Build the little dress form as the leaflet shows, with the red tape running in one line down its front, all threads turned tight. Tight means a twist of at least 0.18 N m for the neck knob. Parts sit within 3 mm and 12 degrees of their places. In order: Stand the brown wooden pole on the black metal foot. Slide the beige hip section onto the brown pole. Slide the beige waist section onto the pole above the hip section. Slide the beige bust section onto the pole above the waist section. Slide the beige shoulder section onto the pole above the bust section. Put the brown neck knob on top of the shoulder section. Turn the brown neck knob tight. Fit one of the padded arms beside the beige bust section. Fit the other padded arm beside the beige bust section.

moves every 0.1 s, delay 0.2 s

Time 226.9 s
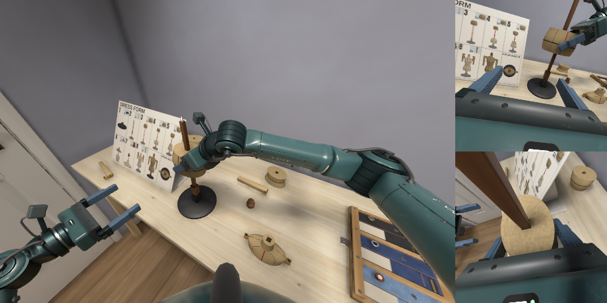C537 R469587345440567544560500580085e573561305 L428595320557503582582500443110e402604200

R499533499
R499523499
R499514499
R500506499
hold
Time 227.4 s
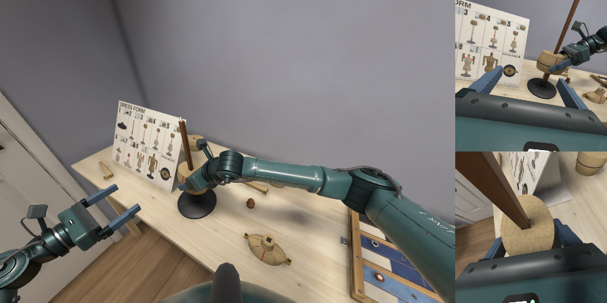C537 R469605345441567545560500580085e573571302 L428595320557503582582500443110e402604200

hold
R499501499499500500512
hold
hold
hold
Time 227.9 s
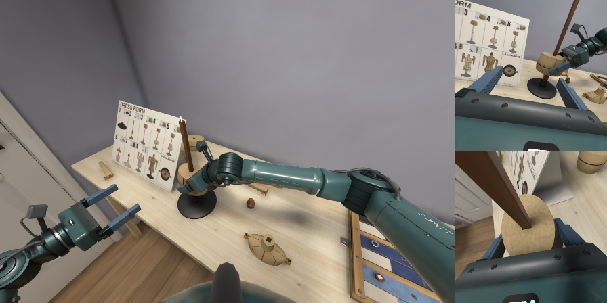C537 R468606345441568544560500580095e573572302 L428595320557503582582500443110e402604200

R506493497500500500506 L500500492
R517481489 L500500478
R526475484500500500507 L501499468
R530476484 L501499465
R533484489 L500500474
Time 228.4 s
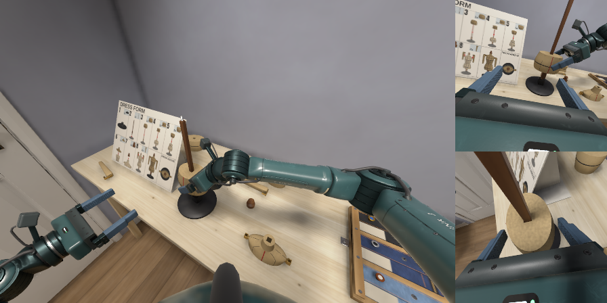C537 R473601341441567544560501580108e577570301 L428595313557503582582500443110e405603196

R539494496500499500500e539490485 L500500487
R545503501499498500500
R548508504499497499500
R548510505
R549511506500498499500
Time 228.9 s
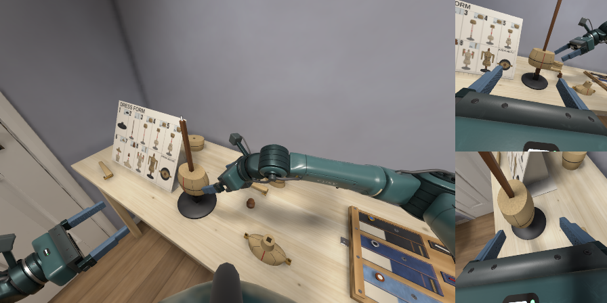C537 R494596338440568543559501581110e596565294 L428595304557503582582500443110e411600186

R550511506499498499500
R550511506499498499500
R550511506500498499500e526489471
R549511506500498500500
R549511507499498499500
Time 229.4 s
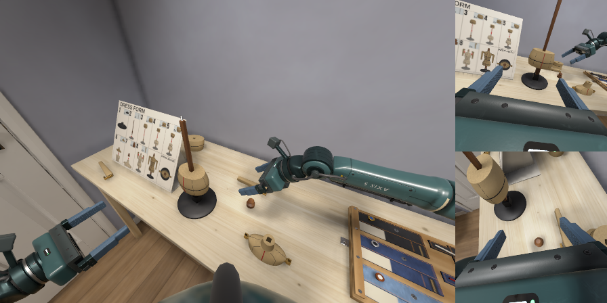C537 R522602341439569540555501583110e615562278 L428595304557503582582500443110e411600186

R549511506499498499500
R550510506500498499500
R550511506500498499500
R549511506500497499500
R549511506
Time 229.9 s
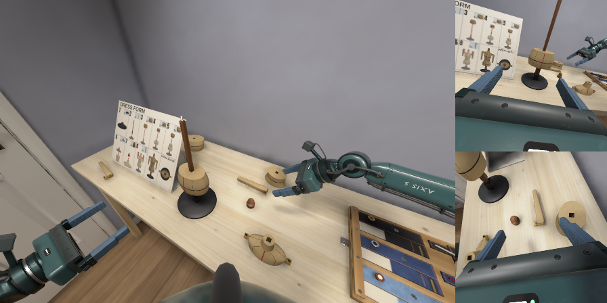C537 R549608343439570537553501585110e625558264 L428595305557503582582500443110e411600186

R550511506499498499500
R550511506499498499500
R550511506500498499500
R549511506500498499500
R538509505500498499500
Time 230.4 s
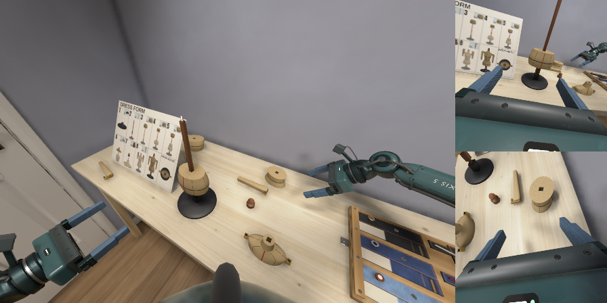C537 R576613346438571534549501587110e628558257 L428595304557503582582500443110e411600186

R518504503
R503501500
hold
hold
R500498500e500495503 L500498500
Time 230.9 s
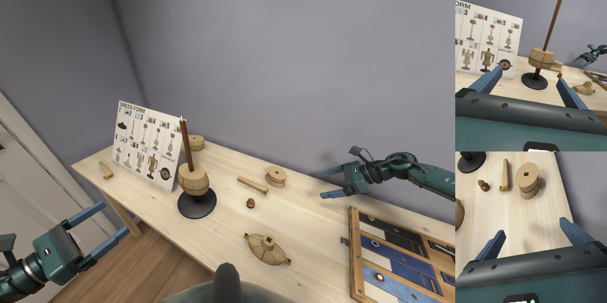C537 R589616347438571533547501588110e628559257 L428595305557503582582500443110e411600186

R500491500e500488502 L500491500e500491500
R500483501e500482501 L500484500e500484500
R500481500e500481501 L500481500e500480500
R500484500e500483501 L500484500e500483500
R500491500e500490501 L500491500e500490500
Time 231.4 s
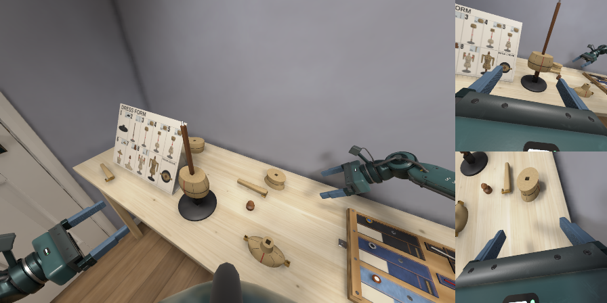C537 R589616348438571533547501588110e628559257 L428595305557503582582500443110e411601186

hold
R500500500
hold
hold
hold
B501502500
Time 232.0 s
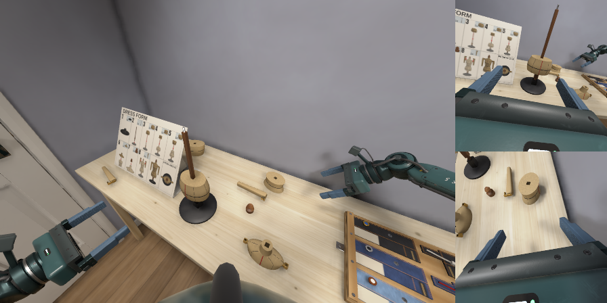C537 R589616348438571533547501588110e628558257 L428595305557503582582500443110e411600186

B503505500
B506509501
B508513501
B509516502
B511519502
B513522502
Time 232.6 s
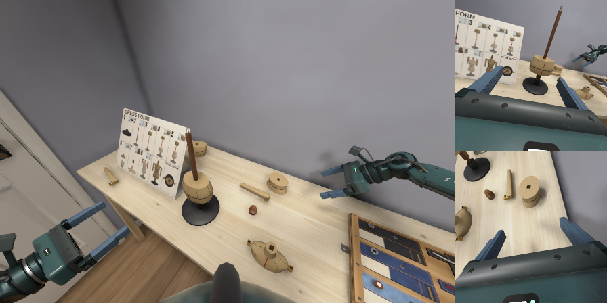C537 R589616348438571533547501588110e627558257 L428595305557503582582500443110e411600186

B514525502
B515527502
B517529502
B519531503
B520533503
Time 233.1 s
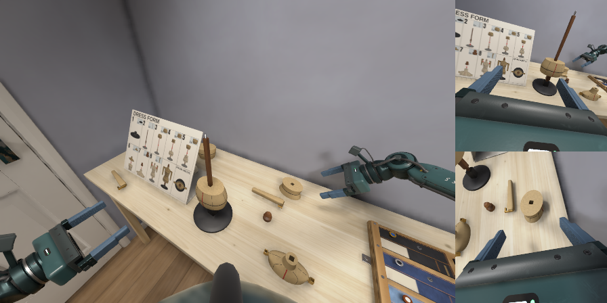C537 R589616348438571533547501588110e628558257 L428595305557503582582500443110e411600186

B521536503
B521537503
B522538503
B523538504
B523539504
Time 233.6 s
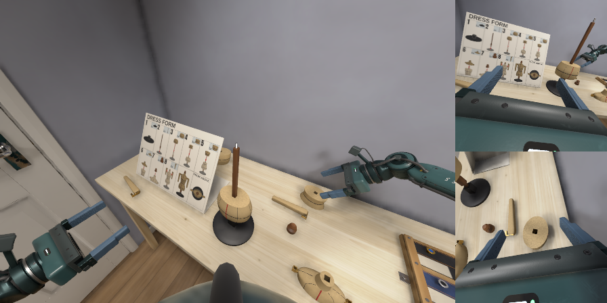C537 R589616348438571533547501588110e628558257 L428595305557503582582500443110e411600186

B523540503
B522539503
B522539503
B522538504
B522537503
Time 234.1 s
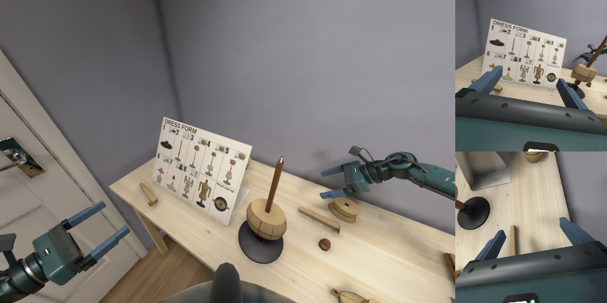C537 R589616348438571533547501588110e628558257 L428595305557503582582500443110e411600186

B521535503
B520533503
B519532503
B518531503
B516528502
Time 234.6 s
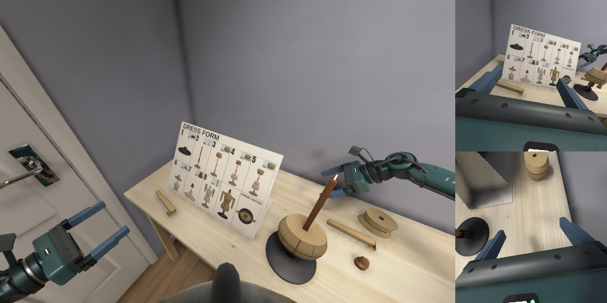C537 R589616348438572533547501588110e628558257 L428595305557503582582500443110e411600186

B514525502
B513522502
B511519502
B510516501
B508513501
